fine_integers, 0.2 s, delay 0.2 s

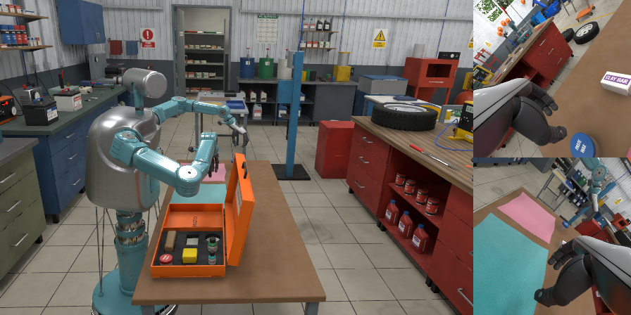R 417 -1 956, 0 0 -100, 23 97 0, 51, tips 15 14 124, 21 80 125, 4 80 125. L 567 438 957, 0 0 -100, -97 26 0, 33, tips 15 -23 124, 21 -70 125, 4 -71 126. Base. Camera 472 -1510 1580, 4 94 -34, 100 -3 3
41705,-108,95599,3613,31195,33,5082,1504,1383,12449,2088,7964,12545,399,7965,12516,56697,43756,95738,-19155,24893,-65,3285,1468,-2289,12424,2138,-7048,12505,411,-7100,12561,0,0,0

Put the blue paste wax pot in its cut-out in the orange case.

41657,-125,95648,3618,31173,48,5073,1490,1396,12449,2108,8016,12548,405,7920,12511,56639,43756,95767,-19153,24893,-55,3277,1483,-2185,12430,2135,-7052,12502,413,-7104,12558,-187,7541,1952
